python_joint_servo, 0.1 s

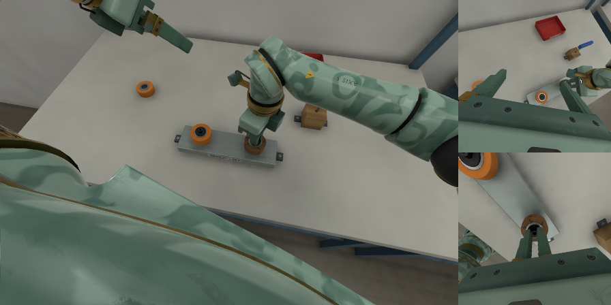R joints 84 -4 -90 85 -139 110 151, 396 97 924, 0 -1 -100, 99 -12 0, 12. L joints 14 77 20 142 113 -99 -117, 399 314 1129, 60 -23 -77, -31 -95 4, 110. Torso joints 332. Base. Camera 125 31 1349, 41 22 -88, 47 -88 0
right.servo_j([1.461, -0.075, -1.571, 1.491, -2.426, 1.918, 2.634])
right.gripper.move(0.012)
left.servo_j([0.239, 1.339, 0.352, 2.474, 1.971, -1.722, -2.044])
left.gripper.move(0.110)
torso.move(0.332)
base.move(0.000, 0.000, 0.000)

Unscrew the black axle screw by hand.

right.servo_j([1.464, -0.074, -1.576, 1.492, -2.419, 1.911, 2.604])
right.gripper.move(0.000)
left.servo_j([0.237, 1.337, 0.354, 2.474, 1.972, -1.724, -2.044])
